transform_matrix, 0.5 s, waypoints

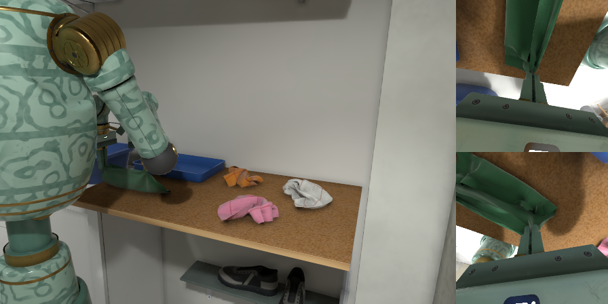R 374 -82 103, 0 0 -100, 64 -77 0, 2. L 365 112 85, 0 0 -100, -100 0 0, 3. Base. Camera -486 -799 440, 87 42 -25, 43 -90 1
right matrix: 0.767 0.641 0.001 0.374 0.641 -0.767 0.002 -0.082 0.002 -0.001 -1.000 0.103; gripper: 0.002
left matrix: -0.001 -1.000 -0.002 0.365 -1.000 0.001 0.000 0.112 0.000 0.002 -1.000 0.085; gripper: 0.003
base: 0.000 0.000 0.000

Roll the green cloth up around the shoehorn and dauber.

right matrix: 0.733 0.680 -0.022 0.382 0.681 -0.733 0.012 -0.083 -0.008 -0.024 -1.000 0.103; gripper: 0.004
left matrix: -0.001 -1.000 -0.030 0.372 -1.000 0.001 -0.002 0.112 0.002 0.030 -1.000 0.084
